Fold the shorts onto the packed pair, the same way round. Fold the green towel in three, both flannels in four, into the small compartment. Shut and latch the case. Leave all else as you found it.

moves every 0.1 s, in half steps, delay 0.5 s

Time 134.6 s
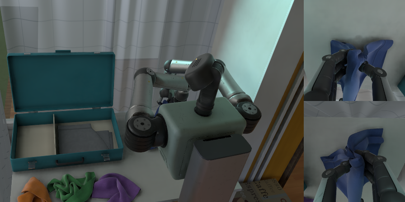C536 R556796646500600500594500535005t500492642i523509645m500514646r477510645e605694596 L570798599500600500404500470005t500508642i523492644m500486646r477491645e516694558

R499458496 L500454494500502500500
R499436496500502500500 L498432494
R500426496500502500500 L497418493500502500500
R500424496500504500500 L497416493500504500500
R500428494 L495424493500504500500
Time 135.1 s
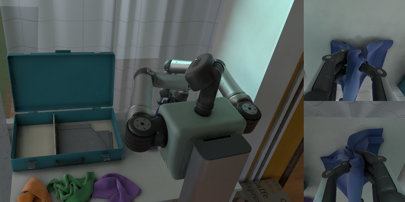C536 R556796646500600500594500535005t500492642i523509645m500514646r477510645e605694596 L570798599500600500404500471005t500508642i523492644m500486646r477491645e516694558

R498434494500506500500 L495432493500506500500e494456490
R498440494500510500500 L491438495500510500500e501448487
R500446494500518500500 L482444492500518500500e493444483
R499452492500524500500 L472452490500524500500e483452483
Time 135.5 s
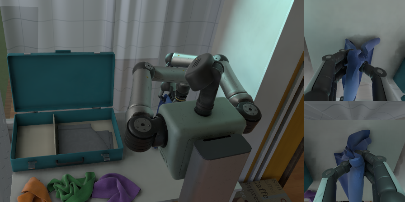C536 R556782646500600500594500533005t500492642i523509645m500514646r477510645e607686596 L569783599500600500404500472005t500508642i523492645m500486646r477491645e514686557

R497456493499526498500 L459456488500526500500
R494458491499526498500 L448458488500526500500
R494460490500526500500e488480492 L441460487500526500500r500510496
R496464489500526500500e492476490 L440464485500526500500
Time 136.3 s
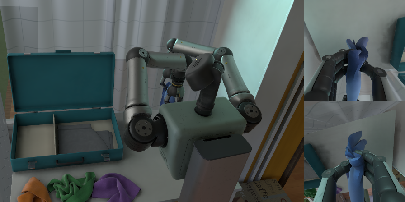C536 R556760644500600500600500508005t500492642i523509645m500514646r477510645e609675593 L559760597500600500400500497005t500508642i523492644m500486646r477492645e505666550

R490478485500526500500e486488493 L445480492499526503500t500479488
R489480483500526500500e486490493 L443480492500524500500
R486480480500528500500e486488491 L442480495502524499500i500510496
R483482479502528499500e484488491 L440482496501526502500
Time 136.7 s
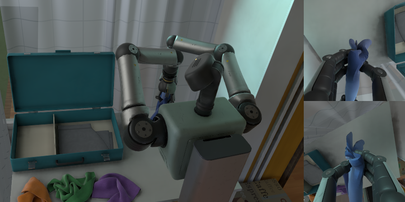C536 R554754642500600500599500489005t500492642i523509645m500514646r477510645e608669591 L546754594501600500401501517005t500508642i523492644m500486646r477491645e494660545

R481482480502526499500e484494493 L439482498501526502500
R481484480500526500500e485500495 L442484499500526500500
R483488479500526500500m500485494e483496494 L444488501500526500500
R483490479500526500500e484492491 L446490504501526502500e475502486
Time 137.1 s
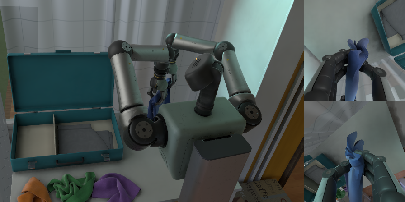C536 R552750639500600499595500469004t500492642i523509645m500514646r477510645e608665589 L535750594501600500406501535005t500508642i523492644m500486647r477491645e486656540

R483492479500526500500e484496493 L449492503501526502500e478504489
R481496480500526500500e484502498 L450494505500526500500e483500490
R482496481500526500500e483502496 L453496506500524500500e489496489
R484498481500526500500e483498494 L454496510503526501500
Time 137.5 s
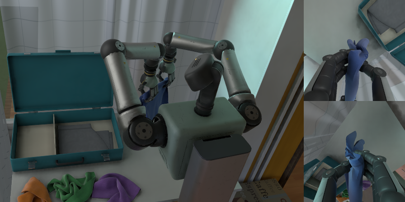C536 R548747635500600500587500451004t500492642i523508645m500514646r477510645e606663588 L522747594500600499415501553005t500508643i523492645m500486647r477491645e480652535

R483496479502526499500e483500494 L454496510503526501500
R483496479502526499500e483504496 L455496511501526502500
R483498479500526500500e481502495 L456498513500526500500
R482498481500526500500t500520489e480498493 L458496514500526500500e495508504
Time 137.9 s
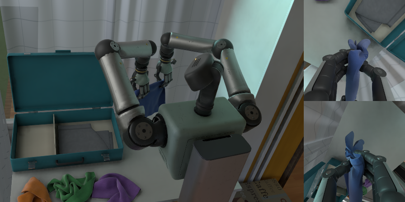C536 R543746631500600500576500435004t500492642i523508645m500514646r477510645e604661586 L511746595501600499427501569005t500508643i523492645m500486647r477491645e475652532

R481496480500526500500r500489496e481500495 L457496517501524502500e495512504
R481498480500526500500e481506497 L457498517501524502500e497516510
R481498480500526500500e480508497 L458498519500526500500e498518512
R481498480500526500500i500490495r500488495e478504494 L461498520500526500500
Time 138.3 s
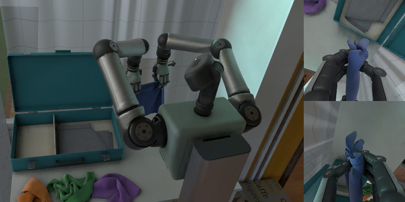C536 R539745627500600500562500422004t500493642i523508645m500514646r477510645e602660585 L501745598500600500443500582005t500508642i523492645m500486647r477491645e473651530

R481498480500524500500e479500491 L465498520503524501500
R484496482500522500500t500520488e482500492 L471498518503522501500e506514515
R488496485501518502500 L477496513501516502500e504518516
R492498490501512502500 L485498510500510500500e506516515
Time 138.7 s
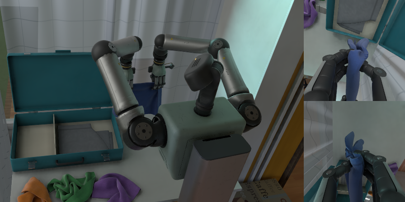C536 R535745623500600500546500411004t500493642i523508645m500514646r477510645e599660584 L491745602500600499459501591005t500508642i523492645m500486647r477491645e472653531

R498500494500506500500 L493496505500506500500e506510509
R503498497
L501496497
hold
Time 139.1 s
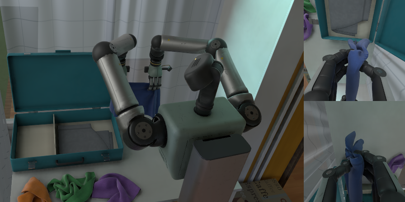C536 R530745619500600500530500404004t500493642i523508645m500514646r477509645e596659582 L484745607500600500475500597005t500508642i523492645m500485647r477491645e473655533

hold
hold
hold
hold
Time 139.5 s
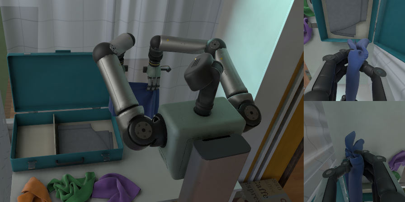C536 R529745619500600500526500403004t500493642i523508645m500514646r477509645e595660582 L482745609500600499479501598005t500508642i523492645m500485647r477491645e473656534

hold
E490502
E465508
E431515
E402521
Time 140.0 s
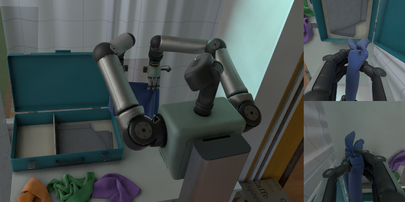C536 R529745619500600500526500403004t500493642i523508645m500514646r477509645e595660582 L482745609500600499479501598005t500508642i523492645m500485647r477491645e473656534

E386524
E391523
E415518
E449511
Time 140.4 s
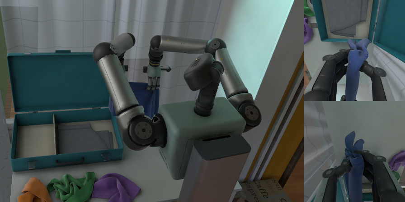C536 R529745619500600500526500403004t500493642i523508645m500514646r477509645e595660582 L482745609500600499479501598005t500508642i523492645m500485647r477491645e473656534

hold
hold
hold
hold
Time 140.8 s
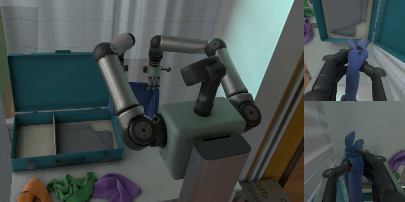C536 R529745619500600500526500403004t500493642i523508645m500514646r477509645e595660582 L482745609500600499479501598005t500508642i523492645m500485647r477491645e473656534

hold
hold
R504490498 L502490497
R502480497 L504482498
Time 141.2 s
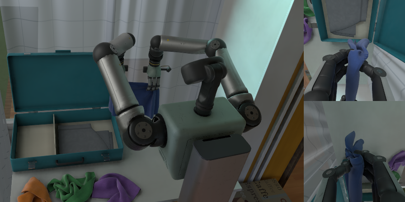C536 R529745619500600500526500403004t500493642i523508645m500514646r477509645e595660582 L482745609500600499479501598005t500508642i523492645m500485647r477491645e473656534

R501476498 L504476498
R502478497e487488487 L504476498
R502478497e489484484 L504476498
R502478497e489486487 L504478498
R501484498e491494492 L502484497
Re492502498
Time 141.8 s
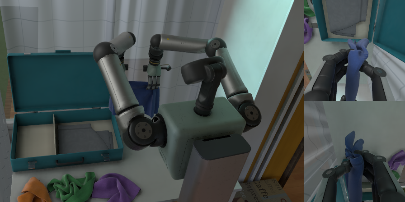C536 R529743619500600500526500403004t500493642i523508645m500514646r477509645e595659582 L482744609500600499479501598005t500508642i523492645m500485647r477491645e473656534

hold
hold
hold
R505498496 L504498498
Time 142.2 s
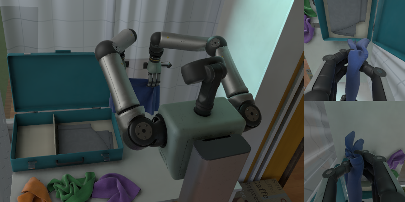C536 R529738619500600500526500403004t500493642i523508645m500514646r477509645e594655579 L482739609500600500479501598005t500508642i523492645m500485647r477492645e475654533

R506498497 L506498497
R506498497
hold
R504498498
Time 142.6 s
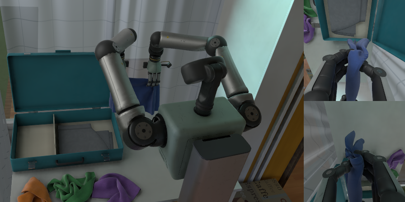C536 R528738619500600500526500403004t500493642i523508645m500514646r477509645e594655579 L482738609500600499479501598005t500508642i523492645m500485647r477492645e475653533

hold
hold
hold
hold
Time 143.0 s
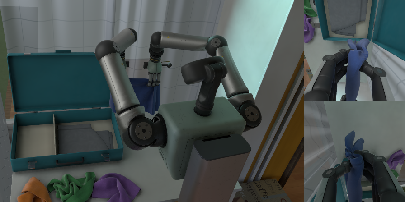C536 R529738619500600500526500403004t500493642i523508645m500514646r477508645e594655579 L483739609500600499479501598005t500508642i523492645m500485647r477492645e475653533

hold
hold
B500503500
B499513502
B499526503
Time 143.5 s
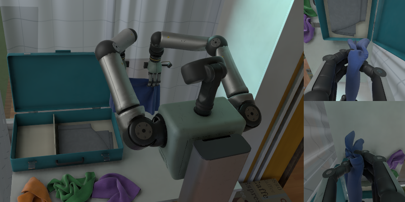C536 R529738619500600500526500403004t500493642i523508645m500514646r477508645e594655579 L483739609500600499479501598005t500508642i523492645m500485647r477492645e475653533

L492498493503500499500 B498538504
B498547506
B497554508
B497559508
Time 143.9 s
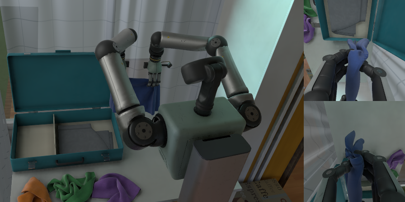C536 R529738618500600500526500403004t500493642i523508645m500514646r477508645e594655579 L482738609500600499479501598005t500508642i523492645m500485647r477492645e475653533

B497561507
B497561507
B497555507
B497550507
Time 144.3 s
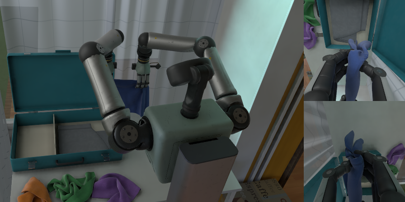C536 R510738611500600500528500404004t500493642i523508645m500514646r477508645e578655573 L464739600500600500477500597005t500508642i523492645m500485647r477492645e460653525

B498540506
B499529504
B499518502
hold
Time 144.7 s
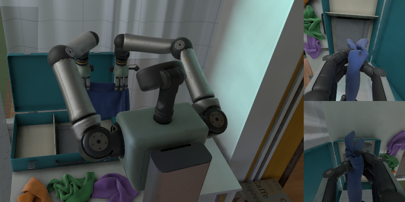C536 R483738599500600500530500405004t500493642i523508645m500514646r477508645e553655563 L437739587500600500475500597005t500508642i523492645m500485647r477492645e435653513

hold
hold
hold
hold
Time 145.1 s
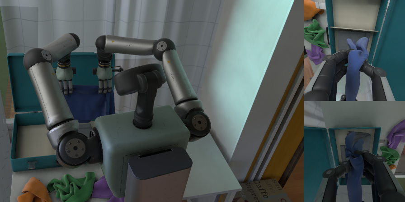C536 R465738591500600500531500405004t500493642i523508645m500514646r477508645e535655556 L420739579501600500474500597005t500508642i523492645m500485647r477492645e418653503

hold
hold
hold
hold
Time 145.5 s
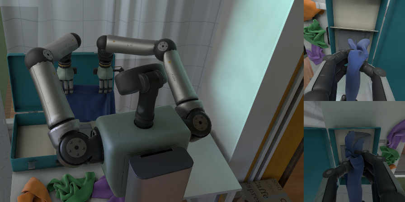C536 R467738591500600500531500405004t500493642i523508645m500514646r477508645e534655555 L421738579500600500474500597005t500508642i523492645m500485647r477492645e417653503

hold
hold
hold
hold
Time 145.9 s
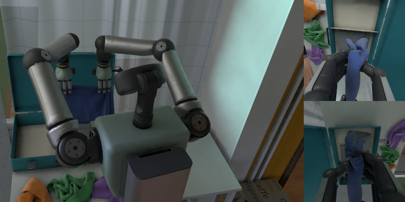C536 R465738591500600500531500405004t500493642i523508645m500514646r477508645e533655555 L420739579500600500474500596005t500508642i523492645m500485647r477492645e416653502

hold
hold
hold
hold
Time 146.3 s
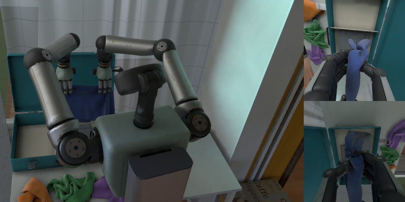C536 R466738591500600500531500405004t500493642i523508645m500514646r477508645e533655555 L420739579500600500474500597005t500508642i523492645m500485647r477492645e416653502

hold
hold
R502498497
hold
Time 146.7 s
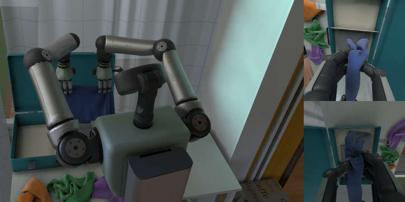C536 R466738591500600500531500405004t500493642i523508645m500514646r477508645e533655555 L420739579500600500474500597005t500508642i523492645m500485647r477492645e416653502

hold
hold
hold
hold
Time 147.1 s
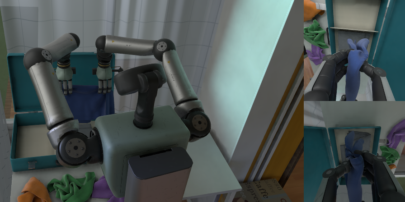C536 R466738591500600500531500405004t500493642i523508645m500514646r477508645e533655555 L420739579500600500474500597005t500508642i523492645m500485647r477492645e416653502

hold
hold
hold
hold
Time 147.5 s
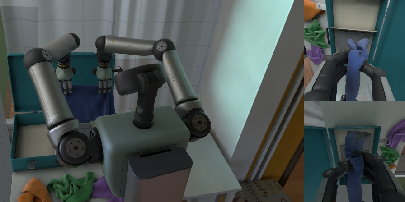C536 R466738591500600500531500405004t500493642i523508645m500514646r477508645e533655555 L420739579500600500474500597005t500508642i523492645m500485647r477492645e416653502

hold
hold
hold
hold
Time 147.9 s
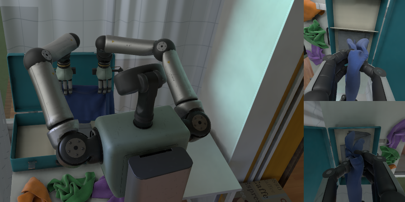C536 R466739591500600500531500405004t500493642i523508645m500514646r477508645e533655555 L420739579500600500474500597005t500508643i523492645m500485647r477492645e416653502

hold
hold
hold
hold
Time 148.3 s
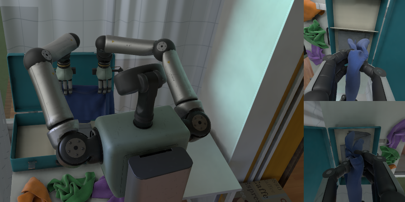C536 R466739591500600500531500405004t500493642i523508645m500514646r477508645e533655555 L420739579500600500474500597005t500508643i523492645m500485647r477492645e416653502

hold
hold
hold
hold
hold
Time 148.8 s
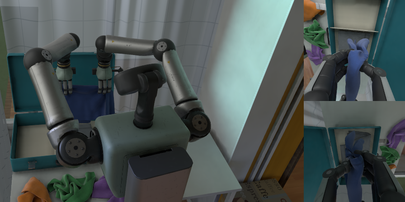C536 R466738591500600500531500405004t500493642i523508645m500514646r477508645e533655555 L420739579500600500474500597005t500508643i523492645m500485647r477492645e416653502

hold
R500506500502500501500 L498506499502500501500
R495516504506500502500 L495516504504500501500
R490528508508500503500 L492526509508500503500
R487534513509500504500 L488532511509500504500
R487536516509500504500 L487534516511500502500
R489534517509500504500 L489534517511500502500
R492532519511500505500 L491532518512500503500e481536511
R493530522511500505500 L491530521512500503500e482538512
R493530524512500503500 L492528523509500504500
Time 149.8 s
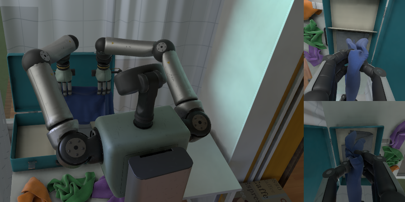C536 R464742592499600503531503405004t500493642i523508645m500514646r477508645e533657556 L419742580499600503474497596005t500508643i523492645m500485647r477492645e414655502

R494528527511500502500 L494526527509500504500
R496526528509502504500 L493524529512500503500
R493522532511502505500 L493522532512500503500
R493524532511500505500 L493522532512500503500
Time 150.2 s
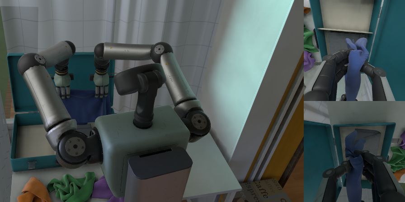C536 R461750597496599510531511406004t500493642i523508645m500514646r477508645e532661558 L416750584497599510474489596005t500508643i523492645m500486647r477492645e410660503

R495524533511500505500 L493524532511500502500
R493526532509500504500 L492524533511498502500
R495526530509500501500 L493526532509500504500
R495530530508500503500e483544508 L492530531508500503500e506544523
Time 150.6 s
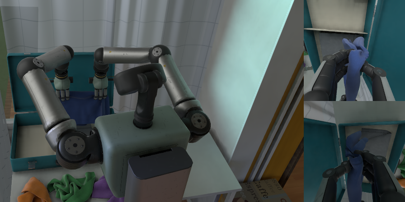C536 R459757603494598517530518407004t500493642i523508645m500514646r477508645e530665560 L414757591495598518475482595005t500508643i523492645m500486647r477492645e408666505

R495532530506500502500e485548509 L492532531506500502500m500518493e511548524
R496532524504500501500 L495532523504500501500
R498530513504500501500 L498528513504500501500
R504524493503500502500e505530511 L503524492
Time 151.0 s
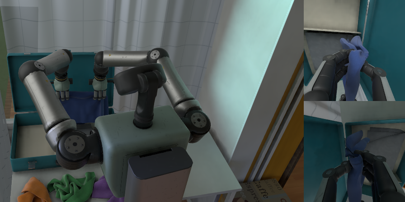C536 R457763611492597524530526408004t500493642i523508645m500514646r477508645e528670561 L412762598493597525475474593005t500508643i523492645m500486647r477492645e409671508

R509520475e514524514 L508518477
R514516464e517510511 L513514463
R515516455 L514514454
R515516452 L514516449
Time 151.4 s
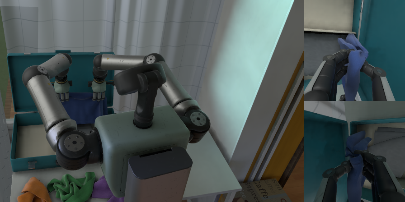C536 R455770618491596528530529409004t500493642i523508645m500514646r477508645e525678562 L410770605493596529475470592005t500508643i523492645m500486647r477492645e410678512

R515518452 L514518454
R513522458498500499500 L513522458
R512524464496500499500 L512524464497500501500
R510526466496500499500 L510526466496500499500
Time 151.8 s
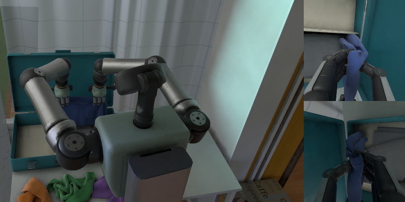C536 R456775614490595529530531410004t500493642i523508645m500514646r477508645e528681565 L411775602492595530475469592005t500508643i523492645m500486647r477492645e406680509

R510528466496500499500 L510528466494500498500
R512528467496500499500 L510528466
R512528467496500499500 L510530466496500499500
R512528467497500498500 L509530468496500499500
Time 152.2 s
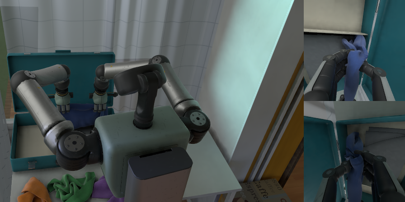C536 R459780604491595529530531410004t500493642i523507644m500514646r477508645e532681566 L414779592492595530475469592005t500508643i523493645m500486647r477492645e400680504

R511530469497500498500 L511530469496500499500
R511530469496500499500 L511528469494500498500
R511528469494500498500 L509528468494500498500
R511528469494500498500 L509528468494500498500
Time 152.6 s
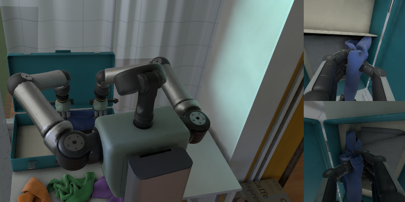C536 R461786598491596526530527409004t500493642i523507644m500514646r477508645e533684568 L415786585493596527475472593005t500508643i523493645m500486647r477492645e398683502

R512530464494500498500 L510530466492500497500e503514507
R512528467492500497500 L511528469492500497500e504512508
R511528469492500497500 L510526471494500498500
R511530469492500497500 L509530468494500498500
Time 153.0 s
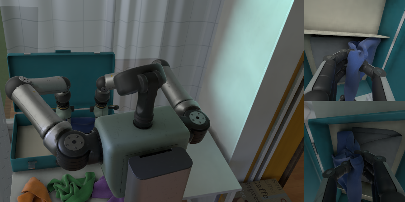C536 R462793591492597523530524408004t500493642i523507644m500514646r477508645e533688568 L417793578494597523475476594005t500508643i523493645m500486647r477492645e396686502

R510528471494500498500e494514498 L510530471492500497500
R511530469492500497500 L511530469492500497500
R508528469491500499500m500484494 L510530471491500499500
R509528472491500499500 L509528472491500499500
